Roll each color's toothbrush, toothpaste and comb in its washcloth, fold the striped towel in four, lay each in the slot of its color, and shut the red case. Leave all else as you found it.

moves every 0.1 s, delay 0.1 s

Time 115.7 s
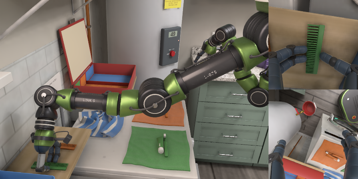C525 R595606564484598513531518407126t500425646i512574647m488574647e653622508 L427641406501600500492500400024t500521629i512480631m488480631e515582420

L501489500t500498499i500503499
L501487500t500498500m500502500
L502487500t500499502i500502501m500502501
L502489500t500497502i500504501m500504501
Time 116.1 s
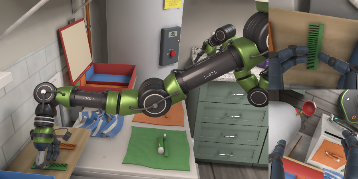C525 R595606564484598513531518407126t500425646i512574647m488574647e653622508 L427638406501600500492500400018t500518628i512483630m488482630e515581420

Lt500497501m500504500
Lt500495500i500505500m500505500
Lt500495500i500505500m500505500
Lt500495500i500505500m500505500
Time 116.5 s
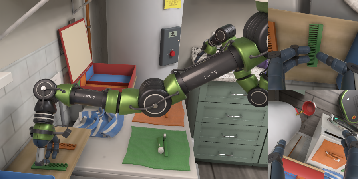C525 R595606564484598513531518407126t500425646i512574647m488574647e653622508 L427636406501600500492500400009t500513629i512487631m488487631e515582420

Lt500495500i500505500m500505500
Lt500495500i500505500m500505500
Lt500508500i500493500m500493500
L501499500t500512500i500489500m500489500
